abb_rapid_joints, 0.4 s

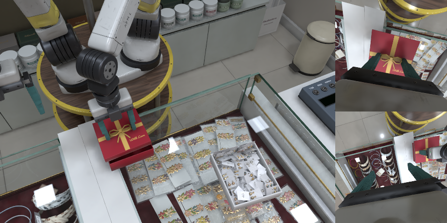R joints 2 2 -13 89 -9 87 -14, 469 -319 290, 0 0 -100, 0 100 0, 110. L joints -24 22 17 109 -22 58 52, 471 -86 89, 7 7 -100, 2 100 7, 72. Camera 1000 -177 861, -55 26 -79, 42 91 0
T_ROB_R: MoveAbsJ [1.9,1.7,-12.5,88.6,-8.5,87.5,-14.2], vmax, fine, tool0;
T_ROB_R: g_MoveTo 110.0;
T_ROB_L: MoveAbsJ [-24.1,21.6,17.0,108.7,-22.3,58.1,51.5], vmax, fine, tool0;
T_ROB_L: g_MoveTo 71.7;

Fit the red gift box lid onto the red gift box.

T_ROB_L: MoveAbsJ [-23.9,21.5,16.9,109.0,-22.4,57.9,51.4], vmax, fine, tool0;
T_ROB_L: g_MoveTo 71.5;
